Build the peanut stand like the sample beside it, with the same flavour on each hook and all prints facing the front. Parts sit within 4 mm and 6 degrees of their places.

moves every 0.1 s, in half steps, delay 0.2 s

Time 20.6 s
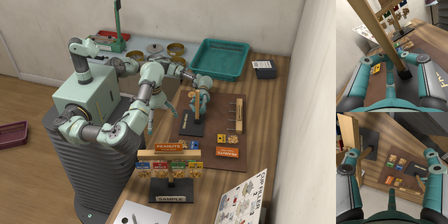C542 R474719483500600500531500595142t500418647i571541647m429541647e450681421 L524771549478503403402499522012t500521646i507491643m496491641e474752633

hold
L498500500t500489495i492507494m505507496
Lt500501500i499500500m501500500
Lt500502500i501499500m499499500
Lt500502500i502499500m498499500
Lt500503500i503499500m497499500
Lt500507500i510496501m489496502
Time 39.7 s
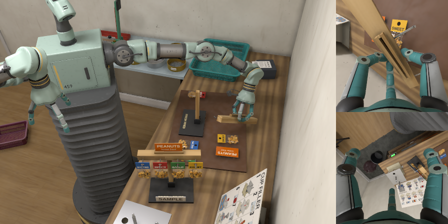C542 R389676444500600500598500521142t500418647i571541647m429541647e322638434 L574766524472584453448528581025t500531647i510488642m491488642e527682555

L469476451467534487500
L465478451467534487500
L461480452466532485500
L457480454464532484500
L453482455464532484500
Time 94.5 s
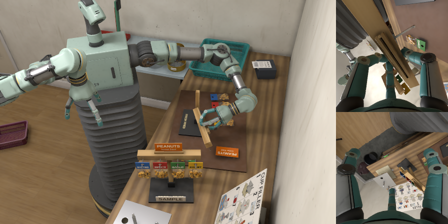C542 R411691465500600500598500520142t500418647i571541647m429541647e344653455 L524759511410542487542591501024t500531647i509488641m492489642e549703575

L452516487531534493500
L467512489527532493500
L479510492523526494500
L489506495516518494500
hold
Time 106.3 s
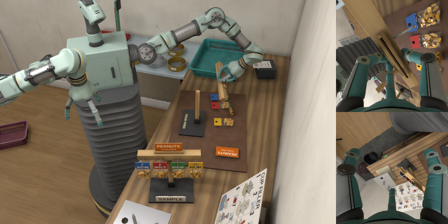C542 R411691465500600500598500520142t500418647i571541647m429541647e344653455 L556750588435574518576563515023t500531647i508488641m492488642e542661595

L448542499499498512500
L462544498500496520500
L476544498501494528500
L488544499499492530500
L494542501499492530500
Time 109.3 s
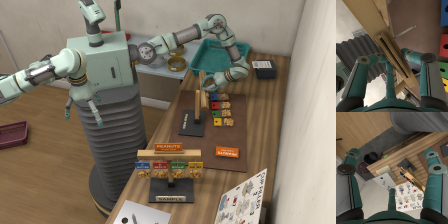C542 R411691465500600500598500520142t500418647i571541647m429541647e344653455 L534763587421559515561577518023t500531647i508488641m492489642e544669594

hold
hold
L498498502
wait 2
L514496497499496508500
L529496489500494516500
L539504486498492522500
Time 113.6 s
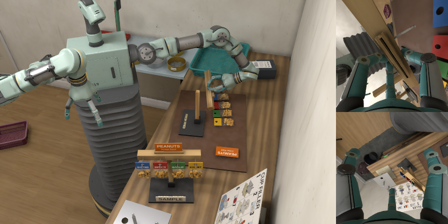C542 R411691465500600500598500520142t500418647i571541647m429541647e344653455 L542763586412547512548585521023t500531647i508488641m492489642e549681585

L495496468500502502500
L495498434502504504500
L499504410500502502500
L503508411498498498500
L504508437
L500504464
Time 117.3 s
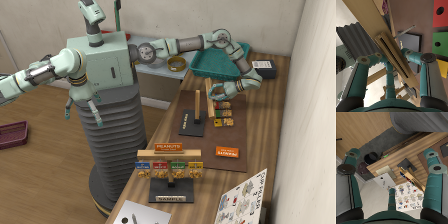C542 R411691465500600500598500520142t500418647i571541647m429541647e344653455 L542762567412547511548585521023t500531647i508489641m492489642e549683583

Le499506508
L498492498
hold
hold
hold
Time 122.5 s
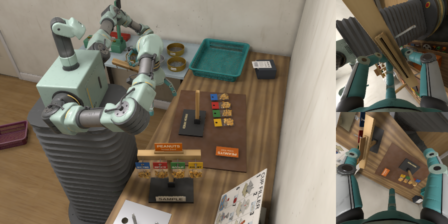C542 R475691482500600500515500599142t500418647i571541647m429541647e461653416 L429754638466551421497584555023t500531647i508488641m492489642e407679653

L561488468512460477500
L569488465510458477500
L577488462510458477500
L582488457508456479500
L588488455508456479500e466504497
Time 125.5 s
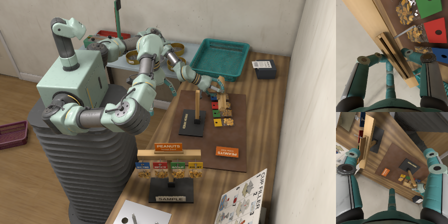C542 R475691482500600500515500599142t500418647i571541647m429541647e461653416 L559765577584554497446584506023t500531647i508488641m492489642e463702628

L493518489497496512500
hold
L496502496
hold
hold
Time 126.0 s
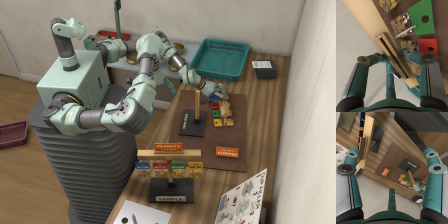C542 R474691482500600500515500599142t500418647i571541647m429541647e461652416 L559771574577564500436577500023t500531647i508488641m492489642e470703620

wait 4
L496494500
hold
hold
hold
L488502499501500494500
L478508498501500490500
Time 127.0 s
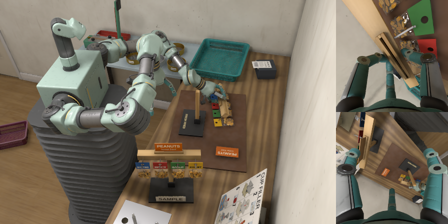C542 R475691482500600500515500599142t500418647i571541647m429541647e461653416 L559772574577564500436577501023t500531647i508488641m492489642e470703620

L472514499501498486500
L472516499499498486500
L474514501500500484500
L476512500500500484500
L478508500500500482500
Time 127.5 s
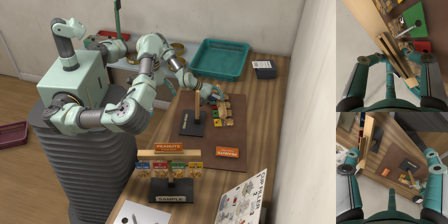C542 R475691482500600500515500599142t500418647i571541647m429541647e461653416 L557773574580560500440580501023t500531647i508488641m492489642e467707622

L480504500500500482500
L482500502
L482498502
L482496502500500496500
L484496502
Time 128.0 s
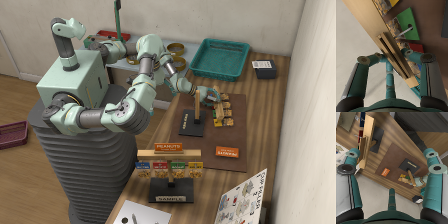C542 R475691482500600500515500599142t500418647i571541647m429541647e461653416 L552776574587549500451587501023t500531647i508488641m492489642e464713624

L486492499500500504500
L492488499499500510500
L500480500500500518500
L508470499501500526500e524446496
L516462498501500534500
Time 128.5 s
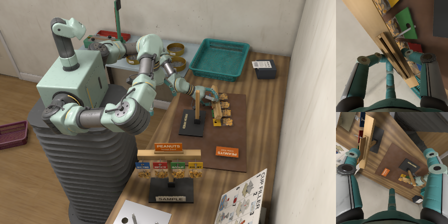C542 R475691482500600500515500599142t500418647i571541647m429541647e461653416 L550776575587550500450587500023t500531647i508489641m492489642e462712625

L524454498500500540500
L530454497500500542500
L534450497500500540500
L532448497499500530500
L530446497
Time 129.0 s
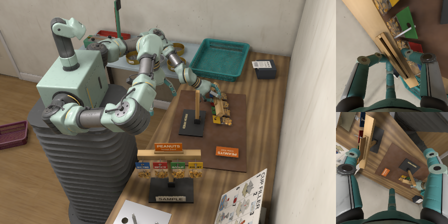C542 R475691482500600500515500599142t500418647i571541647m429541647e461653416 L553770575573568500432573501023t500531647i508489641m492489642e468700623

L532446497
L538450496
L546456497
L552462497
L554468499e528486461
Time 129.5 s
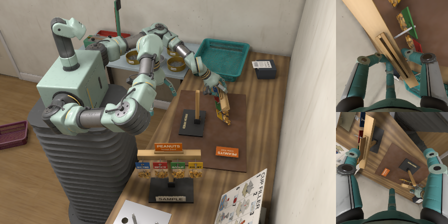C542 R475691482500600500515500599142t500418647i571541647m429541647e461653416 L561761575563578500422563500023t500531647i508488641m492489642e473691619

L552472497e532490457
L546472497e526490461
L538472498
L528466499
L518460498
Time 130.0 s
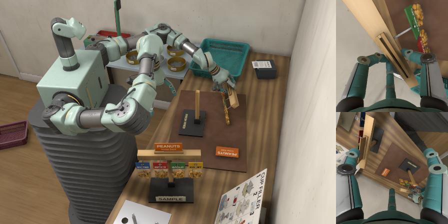C542 R475691482500600500515500599142t500418647i571541647m429541647e461653416 L571755575563578500422563500023t500531647i508489641m492489642e478688612

L508460497
L502464498
L498472498
L496480498
hold
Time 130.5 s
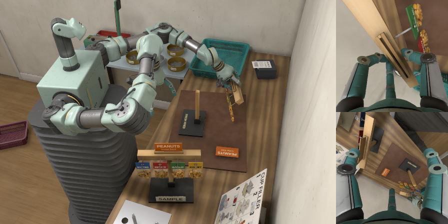C542 R475691482500600500515500599142t500418647i571541647m429541647e461652416 L576749575563577500423563500023t500531647i508489641m492489642e479686609

hold
hold
hold
hold
hold
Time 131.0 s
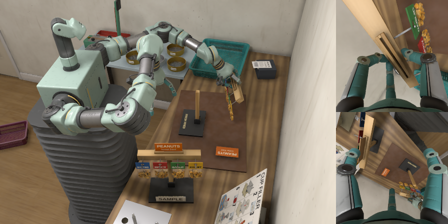C542 R475691482500600500515500599142t500418647i571541647m429541647e461653416 L576747575563577500423563500023t500531647i508489641m492489642e479685610

hold
hold
hold
hold
hold
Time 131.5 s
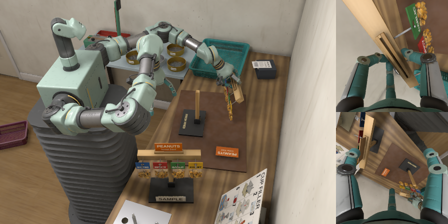C542 R475691482500600500515500599142t500418647i571541647m429541647e461653416 L576747575563577500423563500023t500531647i508489641m492489642e479685610

hold
hold
hold
hold
hold
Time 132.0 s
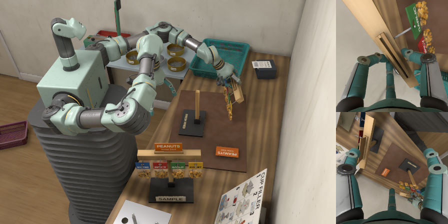C542 R475691482500600500515500599142t500418647i571541647m429541647e461653416 L576747575563577500423563500023t500531647i508489641m492489642e479685610

hold
hold
hold
L496490498
L491472495
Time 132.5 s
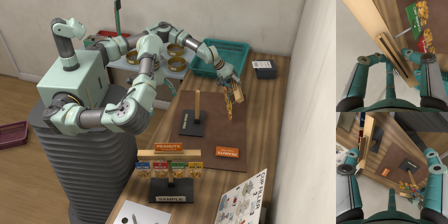C542 R475691482500600500515500599142t500418647i571541647m429541647e461653416 L576747575563577500423563500023t500531647i508489641m492489642e479685610

L487446489
L476418480500500502500
L467398471501502506500
L456382464501502510500e495432494
L448376461501504514500e493422491
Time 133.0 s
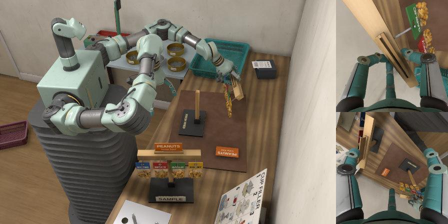C542 R475691482500600500515500599142t500418647i571541647m429541647e461653416 L575741574563578500422563500023t500531647i508489641m492489642e478681611

L439374458502504516500
L431376459500504518500
L425378457500504522500
L417384456500506524500
L407392455503506528500
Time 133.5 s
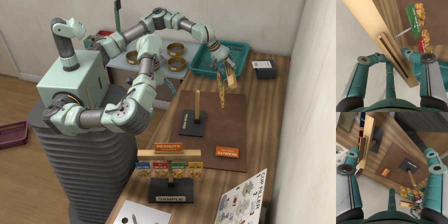C542 R475691482500600500515500599142t500418647i571541647m429541647e461653416 L563715565555583499417555502023t500531647i508489641m492489642e476666611

L397406456503508530500
L389430455504508536500
L383460456504508542500
L389506459505510546500
L402548462505510548500
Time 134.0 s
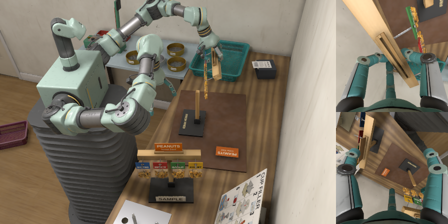C542 R475691482500600500515500599142t500418647i571541647m429541647e461653416 L543696557537593498407537507023t500531647i508488641m492489642e472651608

L424588465505510546500
L447612469504508544500
L467618473506508536500
L484612478505506530500
L492592483502504524500
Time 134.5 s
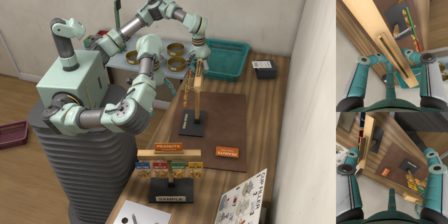C542 R475691482500600500515500599142t500418647i571541647m429541647e461653416 L526710550507600500401507515023t500531647i508488641m492488642e474650603

L497570488502504518500
L497544492
L498522496501502506500
L498506498
hold
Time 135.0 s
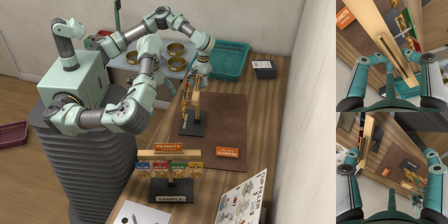C542 R475691482500600500515500599142t500418647i571541647m429541647e461652416 L525727547493600502402492518023t500531647i508488641m492488642e481659598

hold
hold
hold
L496502498
L498508498502500502500
L498510498
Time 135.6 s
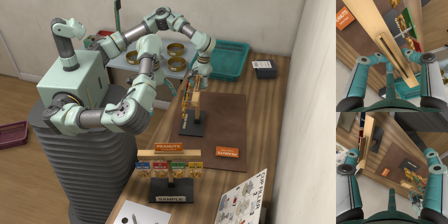C542 R475691482500600500515500599142t500418647i571541647m429541647e461652416 L525728547492600502402492518023t500531647i508488641m492488642e481660597

L498508498
L498504498
L496502498
L496502498
L496504500
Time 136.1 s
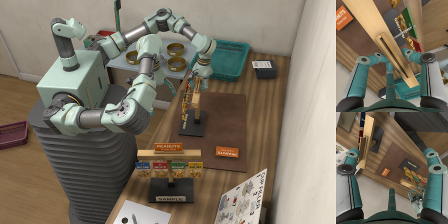C542 R475691482500600500515500599142t500418647i571541647m429541647e461653416 L525730547491600503402491518023t500531647i508488641m492488642e482661597

L498504500
L498504500
L498502498
hold
hold
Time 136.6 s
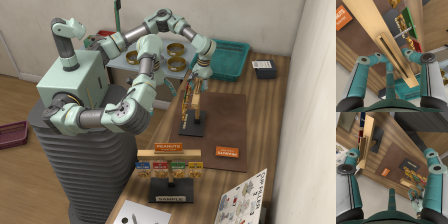C542 R475691482500600500515500599142t500418647i571541647m429541647e461652416 L525732547491600503402491518023t500531647i508488641m492488642e482662597

L496496498
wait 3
L498506500
L498516500
L496520498
L496516498
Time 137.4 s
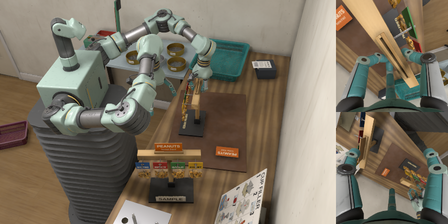C542 R475691482500600500515500599142t500418647i571541647m429541647e461652416 L525732547491600503402491518023t500531647i508488641m492488642e482663597

L496510498
hold
hold
hold
hold
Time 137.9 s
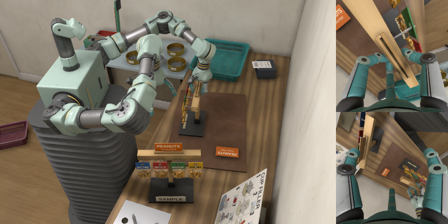C542 R475691482500600500515500599142t500418647i571541647m429541647e461653416 L525736547491600503402491518023t500531647i508488641m492488642e483665597

hold
hold
L498498500
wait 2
L498500498t500484494i498505498m503505497
Lt500492497i507500502m494500501
Lt500501499i517494504m483494504
Lt500505500i520493505m479492505
Li519494504m480493504
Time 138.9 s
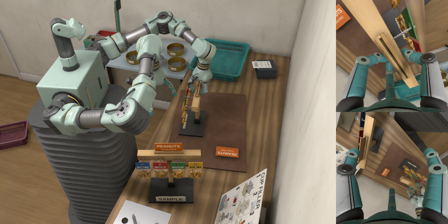C542 R475691482500600500515500599142t500418647i571541647m429541647e461653416 L525736547491600503402491518025t500530647i509487641m492487641e483665597

Lt500504501i511498502m488498502
Lt500502500i504501500m495501500
Lt500501500m499502500
L496494500t500499500i499501500
L498488500
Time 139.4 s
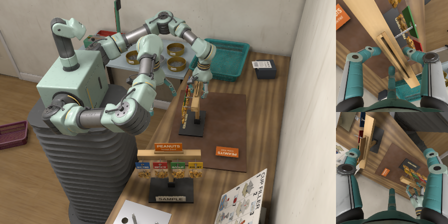C542 R475691482500600500515500599142t500418647i571541647m429541647e461653416 L525737547491600503402490518056t500536647i531482646m469482647e483665597

L498478500
L500468498
L500456496
L502444496
L497446508
